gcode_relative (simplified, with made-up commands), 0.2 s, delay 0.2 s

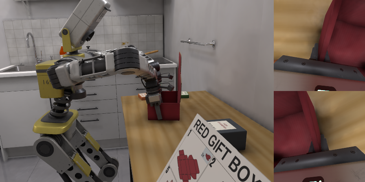R 448 -72 21, 20 -2 -98, -11 -99 0, 11. L 470 145 20, 19 -2 -98, -10 -100 0, 10. Base. Camera 384 -1098 428, -4 96 -26, 100 3 -4

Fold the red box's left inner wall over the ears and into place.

T1 G91 G1 X14.4 Y-10.8 Z0.4 A0.1 B0.0 C2.9 S7.9
T2 G91 G1 X4.0 Y-10.1 Z-0.1 A0.0 B0.0 C2.9 S6.5
